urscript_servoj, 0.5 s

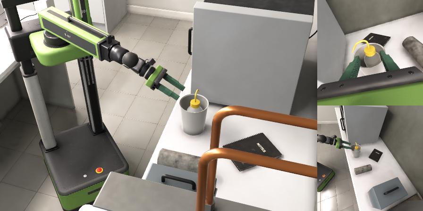R joints -21 26 33 -32 -37, 735 343 1195, 69 57 -44, 64 -77 0, 58. Torso joints 808. Camera 1933 -333 2310, -68 33 -65, 45 89 -3
servoj([-0.3678, 0.026, 0.5761, -0.5558, -0.6526])
rq_move(121)
set_torso([0.808])

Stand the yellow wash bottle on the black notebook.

servoj([-0.3673, 0.024, 0.5937, -0.5443, -0.6682])
set_torso([0.788])
